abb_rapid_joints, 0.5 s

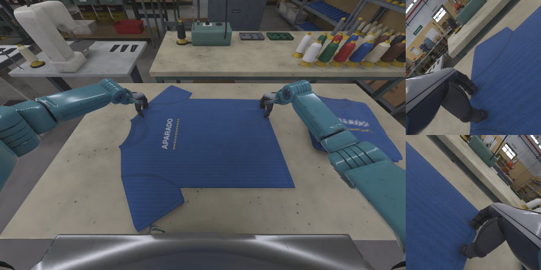R joints 56 31 -36 65 36 -60 17, 669 -317 16, 1 0 -100, 100 -1 1, 50, tips 15 12 124, 21 77 125, 4 77 125. L joints 83 40 -92 65 60 -41 39, 671 306 16, 1 0 -100, -100 1 -1, 50, tips 15 -12 124, 21 -78 126, 4 -76 125. Torso joints 267. Base. Head 0 54. Camera 156 0 512, 58 0 -81, 0 -100 0
T_ROB_R: MoveAbsJ [56.4,30.9,-36.4,65.3,35.8,-60.1,17.2], vmax, fine, tool0;
T_ROB_R: g_MoveTo 49.5;
T_ROB_R: Set_thumb [15.1,12.3,124.5];
T_ROB_R: Set_index [21.0,76.5,125.5];
T_ROB_R: Set_middle [4.3,77.2,124.9];
T_ROB_L: MoveAbsJ [82.7,40.2,-92.2,65.1,60.3,-41.0,39.1], vmax, fine, tool0;
T_ROB_L: g_MoveTo 49.7;
T_ROB_L: Set_thumb [15.1,-12.4,124.5];
T_ROB_L: Set_index [21.0,-77.8,125.6];
T_ROB_L: Set_middle [4.3,-76.4,125.2];
Set_torso [266.9];
Set_base [0.0,0.0,0.0];
Set_head [0.0,54.3];

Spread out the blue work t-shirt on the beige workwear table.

T_ROB_R: MoveAbsJ [56.4,30.7,-36.5,64.7,35.8,-59.9,17.0], vmax, fine, tool0;
T_ROB_R: g_MoveTo 34.8;
T_ROB_R: Set_thumb [15.1,18.5,124.5];
T_ROB_R: Set_index [21.0,66.7,125.5];
T_ROB_R: Set_middle [4.3,69.5,125.8];
T_ROB_L: MoveAbsJ [82.5,40.1,-92.3,64.8,60.5,-41.0,38.8], vmax, fine, tool0;
T_ROB_L: g_MoveTo 34.0;
T_ROB_L: Set_thumb [15.0,-18.9,124.5];
T_ROB_L: Set_index [21.0,-68.2,125.6];
T_ROB_L: Set_middle [4.4,-67.1,125.3];
Set_base [0.1,0.1,0.0];
Set_head [-0.1,54.3];
